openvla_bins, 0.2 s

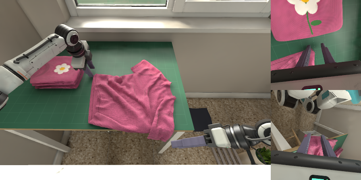R 160 204 470, -72 37 58, -69 -33 -65, 40. L -243 -105 696, 1 35 93, 1 -93 35, 40. Base. Head 0 55. Camera 1294, 0 -57 -82

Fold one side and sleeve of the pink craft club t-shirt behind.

131 124 127 122 131 132 79 128 127 126 128 128 128 79 128 128 128 128 128
